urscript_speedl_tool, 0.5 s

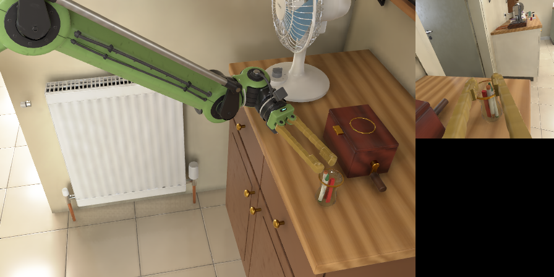R 257 672 681, 56 22 -80, -82 1 -58, 24. Camera 784, 0 66 75, 100 0 0

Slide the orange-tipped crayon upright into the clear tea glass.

speedl(in_tool([0.095, 0.002, -0.117, 0.00, 0.01, 0.00]), a=5)
rq_move(97)
